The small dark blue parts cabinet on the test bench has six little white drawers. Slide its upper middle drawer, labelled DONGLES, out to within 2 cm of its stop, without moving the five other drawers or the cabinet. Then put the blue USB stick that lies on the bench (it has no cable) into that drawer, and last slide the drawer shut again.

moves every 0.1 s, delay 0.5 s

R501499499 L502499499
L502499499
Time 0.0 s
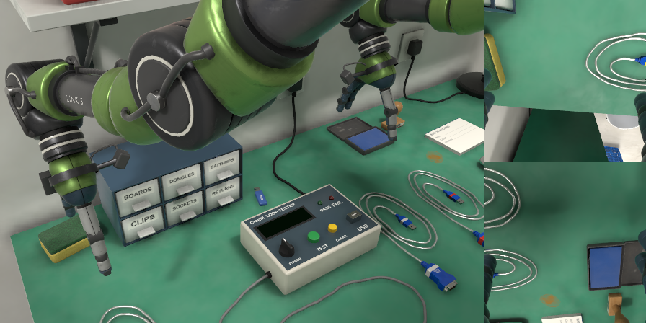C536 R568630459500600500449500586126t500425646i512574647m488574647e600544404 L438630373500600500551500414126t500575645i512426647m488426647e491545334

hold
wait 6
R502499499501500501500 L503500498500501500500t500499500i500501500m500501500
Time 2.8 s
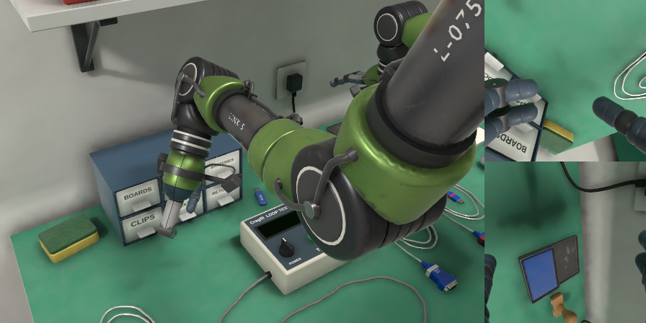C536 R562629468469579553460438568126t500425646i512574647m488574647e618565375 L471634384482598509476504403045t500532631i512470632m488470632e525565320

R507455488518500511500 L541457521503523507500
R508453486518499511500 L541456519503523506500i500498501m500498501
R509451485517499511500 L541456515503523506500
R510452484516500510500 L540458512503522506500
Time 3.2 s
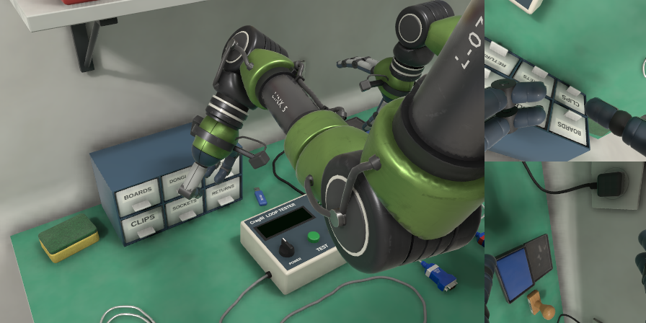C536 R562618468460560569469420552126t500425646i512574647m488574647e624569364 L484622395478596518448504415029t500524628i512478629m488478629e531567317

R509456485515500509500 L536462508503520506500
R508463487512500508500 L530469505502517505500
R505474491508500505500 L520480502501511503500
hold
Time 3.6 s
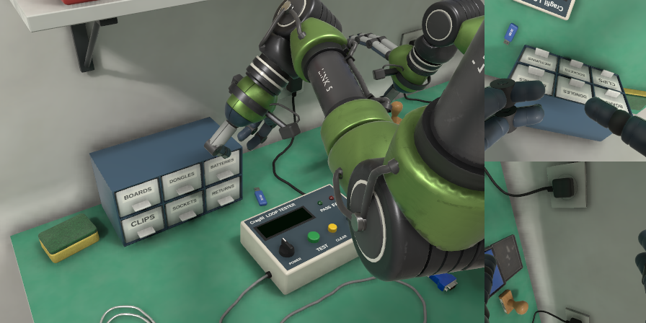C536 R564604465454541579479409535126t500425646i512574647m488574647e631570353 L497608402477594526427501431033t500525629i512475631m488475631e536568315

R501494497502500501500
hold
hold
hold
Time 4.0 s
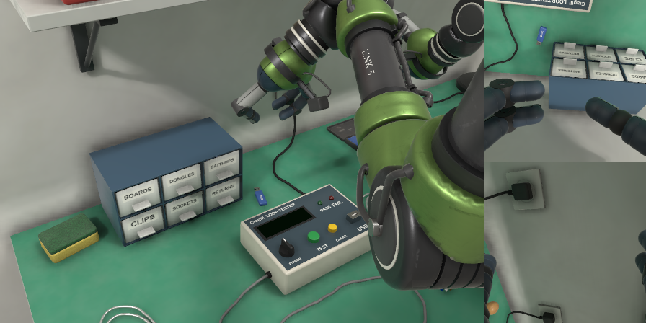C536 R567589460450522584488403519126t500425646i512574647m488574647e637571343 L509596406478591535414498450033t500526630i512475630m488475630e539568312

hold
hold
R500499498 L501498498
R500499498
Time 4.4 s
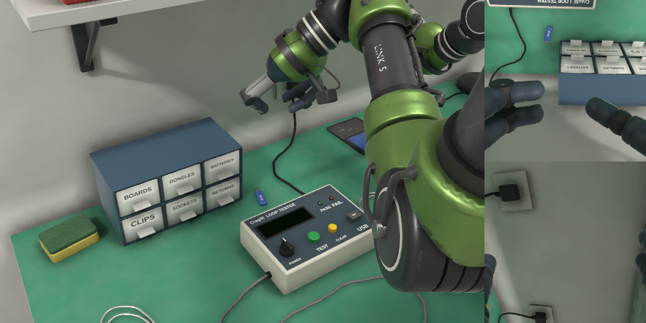C536 R568586459450518584491402516126t500425646i512574647m488574647e638570341 L512593406478591536411497454033t500526630i512475630m488475630e539568312

hold
hold
hold
R500502499e500503500 L500503499e500503500
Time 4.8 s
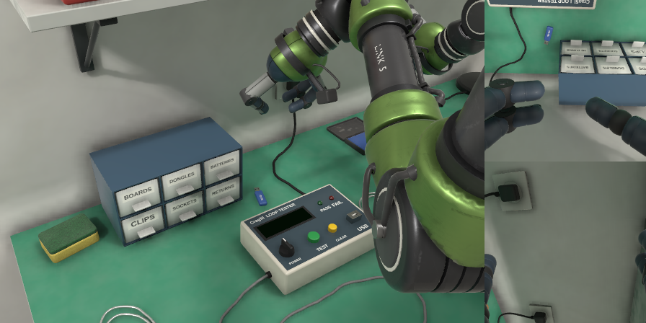C536 R568585459450518584491402515126t500425646i512574647m488574647e638570341 L512593406478591536411497454033t500526630i512475630m488475630e539568312

R500508499e500509500 L500508499e500509500
R500515499e500516500 L500515499e500516500
R500522499e500522500 L500522499e500522499
R500529499e500525500 L500529499e500526498
R500532499e500527500 L500532499e500527498
R501531498e500527500 L500530499e500528499
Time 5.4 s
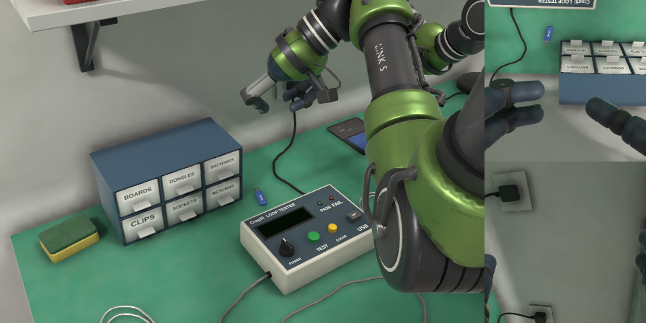C536 R568585459450518584491402515126t500425646i512574647m488574647e638571341 L512593406478591536411497454033t500526630i512475630m488475630e540569311

R501528498e500528500 L500528499e500528499
R501527499e500528500 L500527499e500528500
R500527499e500528501 L500527499e500528500
R500527499e500528501 L500528499e500528500
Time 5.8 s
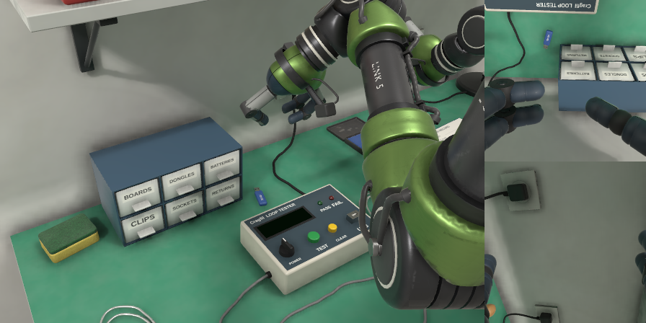C536 R568591459450518584491402515126t500425646i512574647m488574647e638576341 L512598406478591536411497454033t500526630i512475630m488475630e539575311

R500527499e500528501 L500528499e500528499
R500526499e500528501 L500526499e500528500
R500527499e500528501 L501527499e500528500
R500526499e500528501 L501526499e500528500
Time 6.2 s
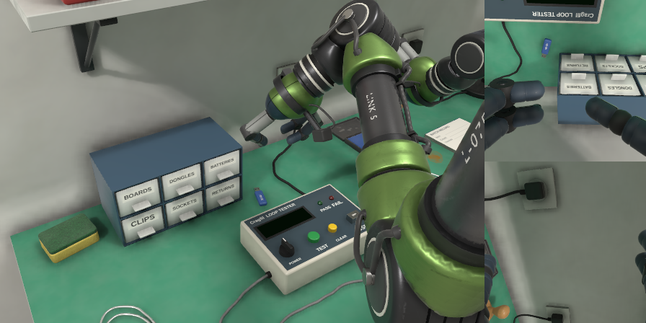C536 R568601459450518584491402515126t500425646i512574647m488574647e638585341 L512609406478591536411497454033t500526630i512475630m488475630e539584311

R500527499e500528500 L501527499e500528500
R500527499e500528500 L500527499e500528500
R500526499e500528500 L500526499e500528500
R500525499e500528500 L500526499e500528500
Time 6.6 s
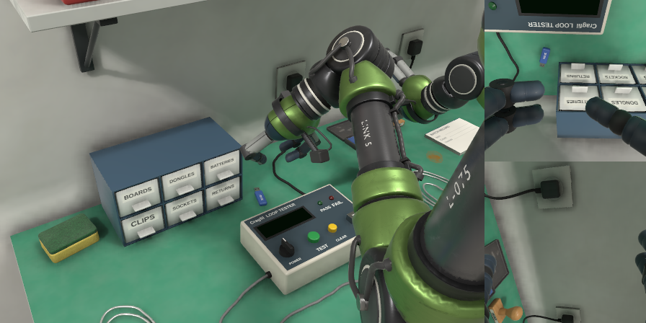C536 R568611459450518584491402515126t500425646i512574647m488574647e638594341 L512619406478591536411497454033t500526630i512475630m488475630e539593311

R500522499e499528501 L500522499e500528501
R500517499e499524501 L500517499e500524502
hold
hold
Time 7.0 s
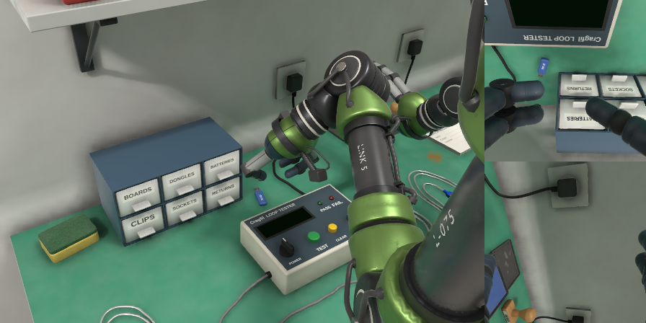C536 R568620459450518584491402515126t500425646i512574647m488574647e638604341 L512628406478591536411497454033t500526630i512475630m488475630e539602311

hold
hold
L499503510497500498500
L498506522493500495500
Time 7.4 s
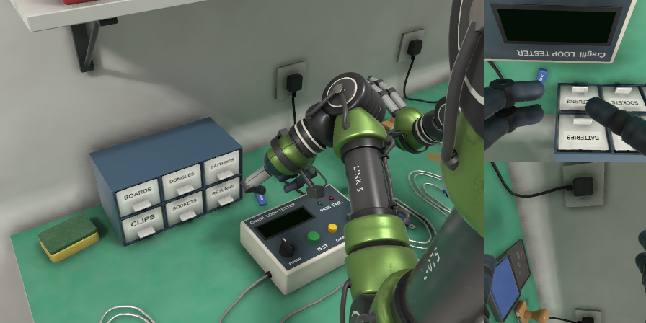C536 R568628459450518584491402515126t500425646i512574647m488574647e638612341 L512636406478591536411497454033t500526630i512475630m488475630e539611311

L497511536488500492500
L496516545485500490500
L497521547484500489500
R501500499 L496523543485500490500
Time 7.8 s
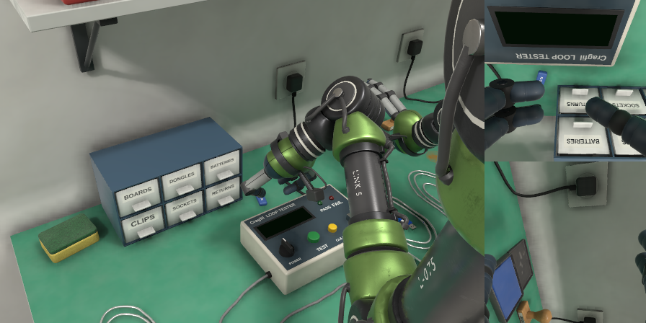C536 R568629459450518584491402515126t500425646i512574647m488574647e638614341 L512636406478591536411497454033t500526630i512475630m488475630e539612312

L497522535488500492500
L498519526491500494500
R500499498 L499512516495500496500
hold
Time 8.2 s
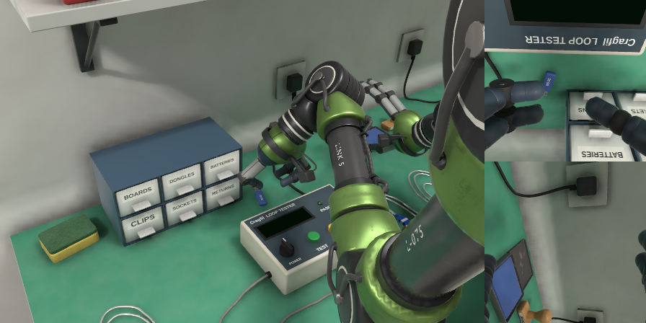C536 R568629459450518584491402516126t500425646i512574647m488574647e638614341 L511641418486596523411498454033t500526630i512475630m488475630e538608325

hold
hold
L500500499
hold
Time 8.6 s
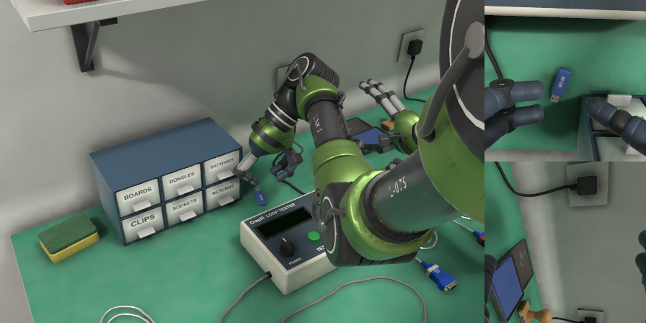C536 R568629459450518584491402516126t500425646i512574647m488574647e638614341 L511648429494599509411499454033t500526630i512475630m488475630e536598344

L499505500
L498513501
L497522502499500500500
L497529503
L497531505
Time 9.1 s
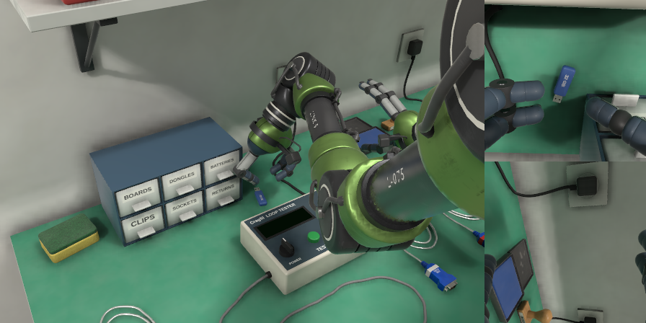C536 R568629459450518584491402515126t500425646i512574647m488574647e638614341 L511649430496600508411500454033t500526630i512475630m488475630e535596347

L497530505
L497525504
L497519502
L498513501
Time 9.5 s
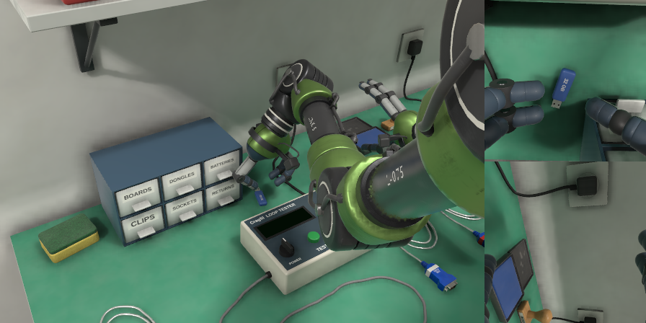C536 R568629459450518584491402515126t500425646i512574647m488574647e638614341 L510653431496600508411500454033t500526630i512475630m488475630e535595348

L499507500
hold
hold
hold
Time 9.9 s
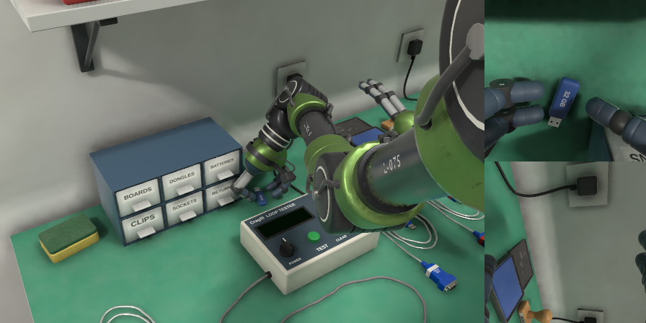C536 R568629459450518584491402516126t500425646i512574647m488574647e638614341 L509663433496600507411499454033t500526630i512475630m488475630e534592352

Lt500496500i500504500m500504500
Li500505500m500505500
Lt500496500
Lt500496500i500504500m500505500
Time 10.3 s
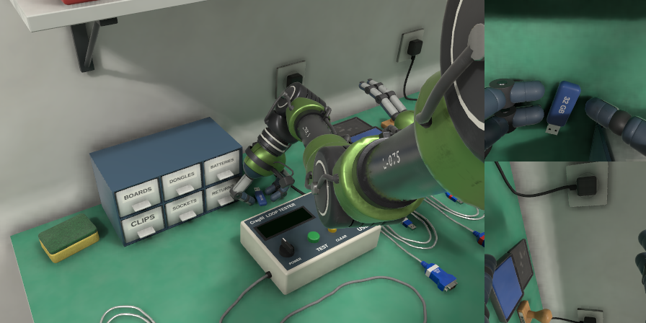C536 R568629459450518584491402515126t500425646i512574647m488574647e638614341 L509666433496600507411499454033t500525629i512475630m488475630e534591353

Lt500496500i500504500m500505500
Lt500496501i500504501
Lt500496501i500504501m500505500
Lt500496501i500504500m500505500
Lt500498501i500505500m500505500
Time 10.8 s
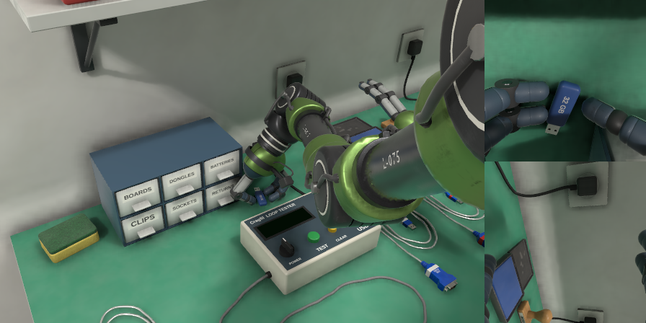C536 R568629459450518584491402515126t500425646i512574647m488574647e638614341 L509666433495600507411499454026t500522629i512479630m488479630e534591353

Lt500499500i500501500m500501500
Lt500498499i500502499m500502499
Lt500496498i500502498m500503498
Lm500503498
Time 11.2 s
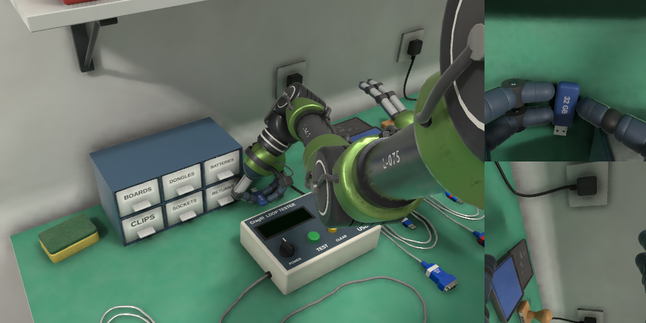C536 R568629459450518584491402515126t500425646i512574647m488574647e638614341 L509666433496600507411499454017t500518629i512483631m488484631e534591353

Li500503499
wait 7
L501497498
L501492497
L502487496
L502484496
L502483495
L502484495
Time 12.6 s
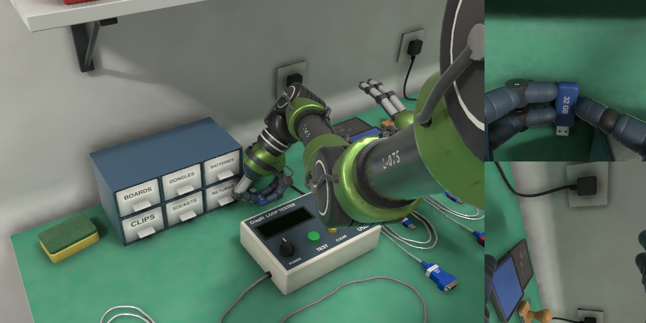C536 R568629459450518584491402515126t500425646i512574647m488574647e638614341 L509666433496600507411499454014t500516629i512485630m488485631e534591353

L502488496
hold
hold
hold
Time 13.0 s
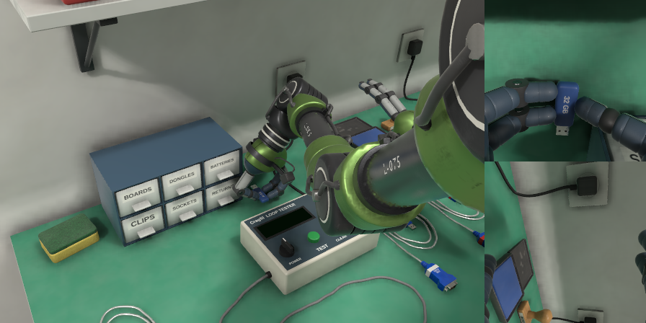C536 R568629459450518584491402516126t500425646i512574647m488574647e638614341 L509662433496600507411500454014t500516629i512485631m488485631e534592352

hold
L500490495
L500479490
L495468480
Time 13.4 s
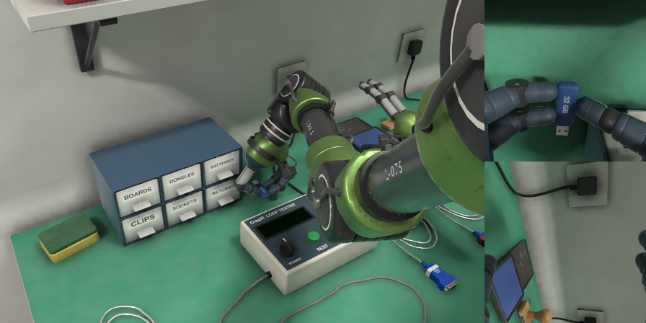C536 R568629459450518584491402515126t500425646i512574647m488574647e638614341 L510659432496600507411500454014t500516629i512485631m488485631e535594350

L488463471500501499500
L477467460500502499500
L468475452500503500500
L464486446500504500500
L463494443500504500500
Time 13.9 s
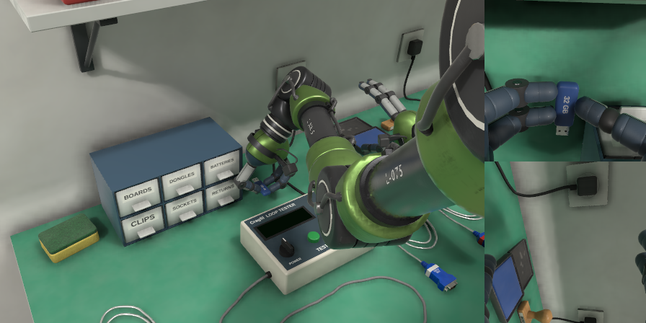C536 R568629459450518584491402516126t500425646i512574647m488574647e638614341 L510655430496600507411500454014t500516629i512485631m488485631e535595348

L464500441500504500500
L465504440500504500500
L466509440
L468514442500503501500
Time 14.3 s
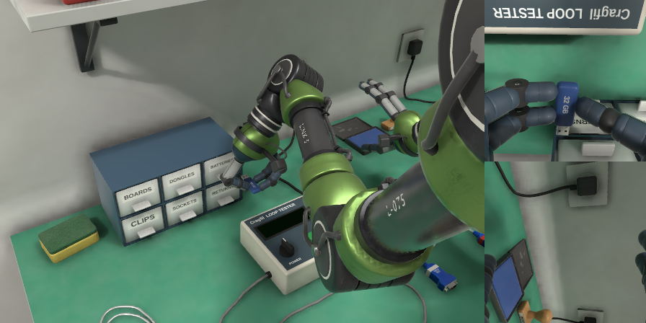C536 R568629459450518584491402515126t500425646i512574647m488574647e638614341 L502645418497600508410500457014t500516629i512485631m488485631e533601338

L472525449500503501500
L478535458
L484541470500502500500
L491541481
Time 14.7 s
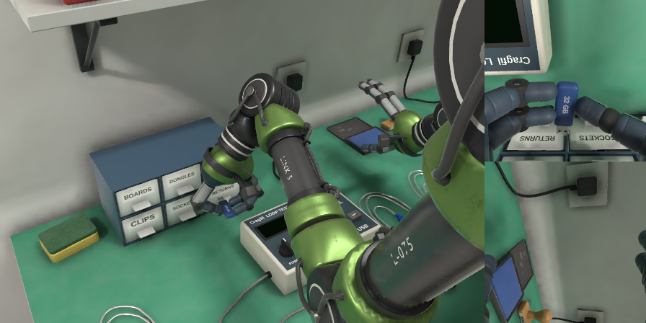C536 R568629459450518584491402515126t500425646i512574647m488574647e638614341 L492645402497600508408501460014t500516629i512485631m488485631e531609323

L496534490
L499526495
L500516498
hold
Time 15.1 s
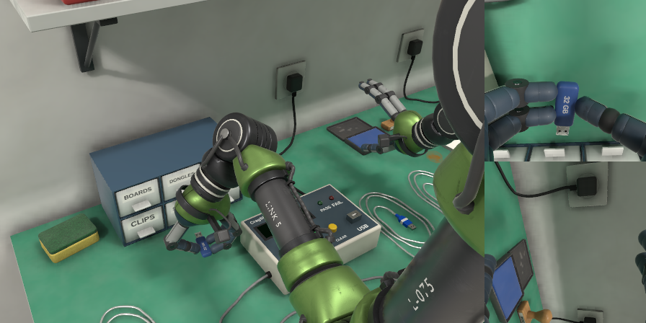C536 R568629459450518584491402515126t500425646i512574647m488574647e638614341 L481654384497600509407501464014t500516629i512485631m488485631e532613308

L500502499
hold
hold
Lt500498499i500502499m500502499
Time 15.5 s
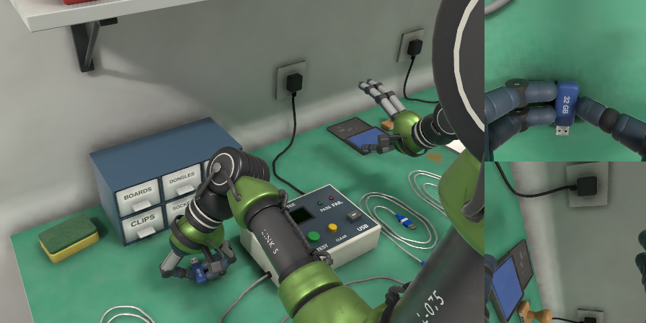C536 R568629459450518584491402515126t500425646i512574647m488574647e638614341 L479665381498600509407501464014t500516629i512485631m488485631e533613304

Lt500501500i500501500m500501500
Lt500502500i500498500m500499500
Lt500503500i500497500m500497500
Lt500504500i500495500m500496500
Lt500506501i500494500m500494500
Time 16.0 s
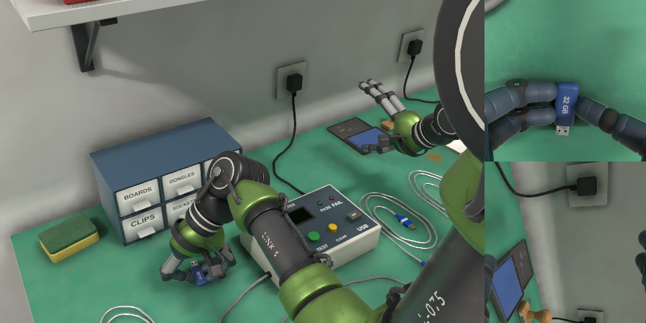C536 R568629459450518584491402515126t500425646i512574647m488574647e638614341 L479666380498600509407501464014t500516629i512485631m488485631e533613304

Lt500506501i500494500
Lt500506501i500494500
Li500498500
Lt500504501
Li500501500
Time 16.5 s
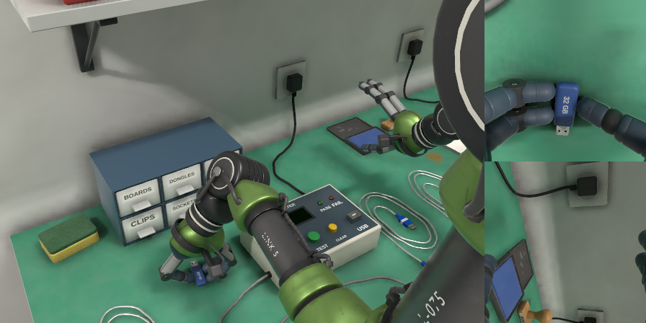C536 R568629459450518584491402515126t500425646i512574647m488574647e638614341 L479666380498600509407501464019t500519628i512483630m488483631e533613304

Li500501500
L500496499t500501502i500501500
L500489499500500500500
L500478499t500500501
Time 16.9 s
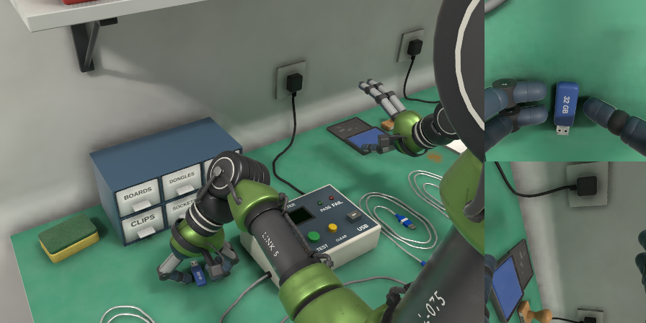C536 R568629459450518584491402515126t500425646i512574647m488574647e638614341 L479666380498600509407501464030t500525629i512477631m488478631e533613304

L500466499t500497499
L500457500
L500451500
L501451499
L501456499
L501467499
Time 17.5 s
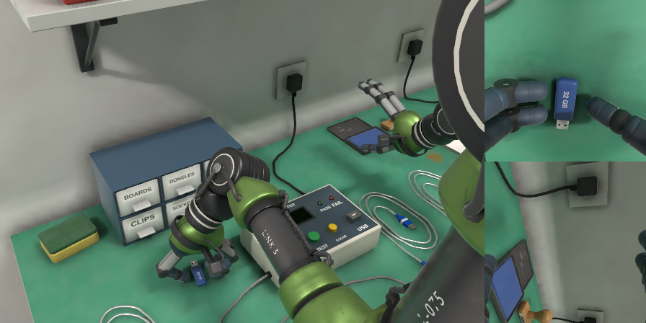C536 R568629459450518584491402515126t500425646i512574647m488574647e638614341 L479664380498600509407501464031t500526631i512478630m488478631e533613304

L500480499
hold
hold
hold
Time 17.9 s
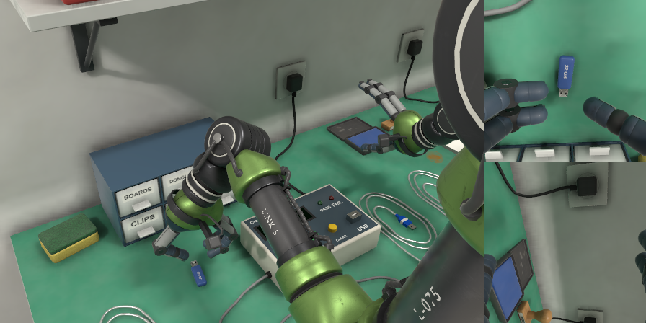C536 R568629459450518584491402515126t500425646i512574647m488574647e638614341 L479648381497600509407501464028t500523629i512478630m488478631e532613306

hold
L501499499
Lt500506506i500494506m500494505
Lt500522515i500478515m500478514
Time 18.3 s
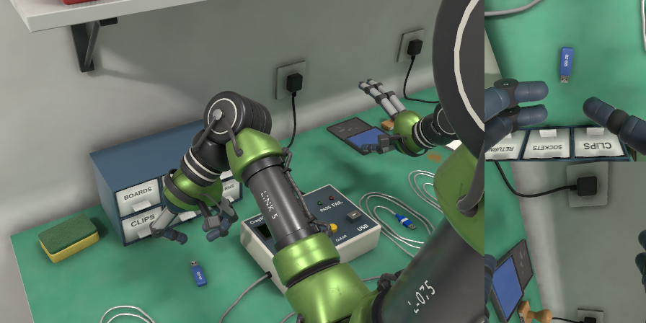C536 R568629459450518584491402515126t500425646i512574647m488574647e638614341 L479640380497600509407501464028t500523629i512478630m488478631e532613308

Lt500540517i500460517m500460517
Lt500541510i500456509m500456509
Lm500469502
Lt500513499i500485498m500485498
Lt500507499i500495499
Lt500504499
